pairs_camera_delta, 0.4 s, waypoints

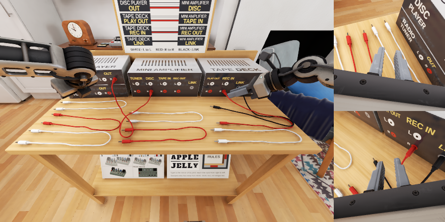R 267 -71 499, -56 19 80, 65 -49 57, 21. L -342 -67 454, -63 24 74, 54 -55 64, 21. Base. Head -1 41. Camera 344, 0 -75 -66

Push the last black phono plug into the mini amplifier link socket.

R: position x=-10 y=+34 z=+0 rotation rx=+0.1 ry=-17.3 rz=-15.1 | L: position x=-59 y=+58 z=+13 rotation rx=-0.2 ry=-18.5 rz=-16.4 | base forward=+0 left=+0 turn_left=+0.0 | head pan=+0.2 tilt=-0.1
